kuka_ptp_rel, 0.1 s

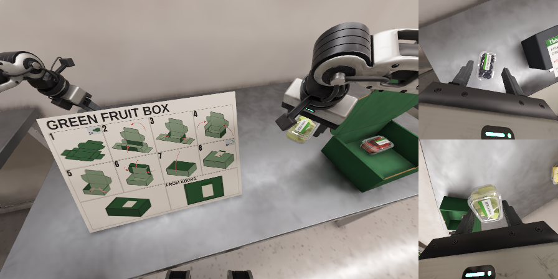R joints 100 52 -96 125 -106 99 -67, 417 -237 201, 31 -29 -91, 67 74 0, 58. L joints 84 60 -91 69 -85 59 -14, 583 407 121, 39 -15 -91, -38 -93 0, 64. Torso joints 428. Base. Head 0 48. Camera 119 0 479, 67 0 -74, 0 -100 0

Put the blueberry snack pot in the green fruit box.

R: GRIP(55.3)
L: PTP_REL {A1 -0.61, A2 0.08, A3 -0.06, A4 0.10, A5 -0.05, A6 -0.67, A7 -0.04}
SET_base({forward 0.4, left 0.0, turn_left -0.01})
